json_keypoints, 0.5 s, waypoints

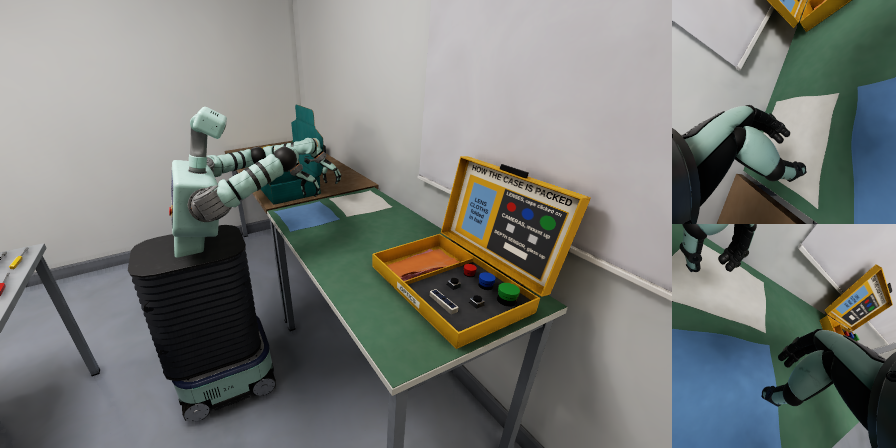R 555 37 928, 0 0 -100, 78 -63 0, 42, tips 12 12 104, 18 67 105, 4 66 105. L 703 131 930, 1 1 -100, -77 64 -1, 41, tips 12 -12 105, 18 -66 106, 3 -67 106. Base. Camera 67 -1426 1556, 34 82 -46, 91 -41 -4
{"right": {"points": [555.2, 36.6, 1047.9, 531.4, 56.3, 928.0, 579.2, 17.4, 927.9], "thumb": [12.4, 12.2, 104.2], "index": [17.7, 66.5, 105.1], "middle": [3.5, 66.2, 105.1]}, "left": {"points": [701.6, 130.4, 1049.5, 679.7, 150.7, 929.3, 726.9, 111.5, 929.8], "thumb": [12.5, -12.4, 104.6], "index": [17.9, -66.2, 105.7], "middle": [3.1, -66.5, 105.5]}, "base": [0.0, 0.0, 0.000]}

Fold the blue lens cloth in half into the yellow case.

{"right": {"points": [540.4, -13.3, 993.0, 509.6, -9.0, 873.0, 571.1, -16.2, 872.9], "thumb": [12.6, 11.6, 104.2], "index": [17.7, 66.6, 105.1], "middle": [3.6, 66.3, 105.1]}, "left": {"points": [572.2, 153.9, 994.2, 541.6, 158.3, 874.2, 602.8, 150.6, 874.2], "thumb": [12.6, -12.0, 104.6], "index": [17.8, -66.3, 105.6], "middle": [3.2, -66.7, 105.5]}, "base": [0.2, -0.1, 0.000]}
